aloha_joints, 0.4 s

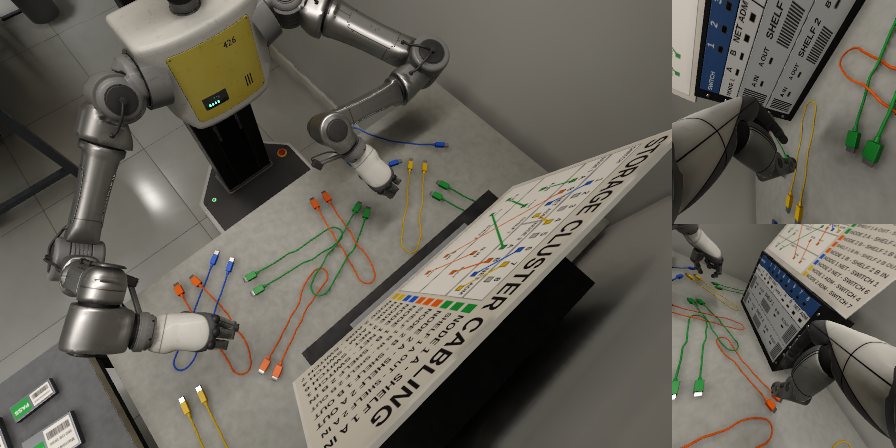R joints 30 54 6 112 85 -83 -10, 620 -352 193, 13 22 -97, 67 70 25, 14, tips 15 29 134, 16 72 136, 7 47 80, -11 43 72. L joints 66 46 -73 133 29 -116 76, 574 163 115, 11 47 -88, -99 6 -10, 14, tips 15 -29 134, 16 -72 135, 7 -47 80, -11 -43 71. Torso joints 597. Base. Camera 830 -219 941, -29 24 -93, 65 76 -1
[1.145, 0.801, -1.281, 2.318, 0.513, -2.027, 1.328, 0.13, 0.015, -0.029, 0.134, 0.016, -0.072, 0.135, 0.007, -0.047, 0.080, -0.011, -0.043, 0.071, 0.517, 0.949, 0.098, 1.951, 1.487, -1.453, -0.180, 0.14, 0.015, 0.029, 0.134, 0.016, 0.072, 0.136, 0.007, 0.047, 0.080, -0.011, 0.043, 0.072, 0.597, 0.000, 0.000, 0.000]

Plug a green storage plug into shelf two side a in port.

[1.595, 0.550, -1.701, 2.091, 1.107, -2.022, 1.861, 0.13, 0.015, -0.029, 0.134, 0.017, -0.072, 0.136, 0.007, -0.047, 0.081, -0.011, -0.043, 0.071, 0.513, 0.947, 0.098, 1.952, 1.485, -1.452, -0.181, 0.14, 0.015, 0.029, 0.134, 0.016, 0.072, 0.135, 0.007, 0.047, 0.080, -0.011, 0.043, 0.072, 0.598, 0.000, 0.000, 0.001]
